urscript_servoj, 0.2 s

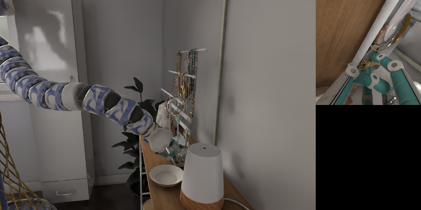R joints 1 16 20 10 52 -19 -40, 949 -532 20, 71 3 -71, 71 3 71, 26, tips 0 28 102, 15 6 151, -17 6 151. Torso joints 664. Camera 763 -1150 370, 15 96 -23, 99 -16 0
servoj([0.0235, 0.2786, 0.3407, 0.1721, 0.9091, -0.3313, -0.7001])
rq_move(209)
set_thumb([0.000, 0.028, 0.102])
set_index([0.015, 0.006, 0.151])
set_middle([-0.017, 0.006, 0.151])
set_torso([0.664])

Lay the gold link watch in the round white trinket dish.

servoj([0.0145, 0.2723, 0.3547, 0.1851, 0.9155, -0.3425, -0.6621])
rq_move(237)
set_index([0.009, 0.004, 0.149])
set_middle([-0.012, 0.002, 0.149])
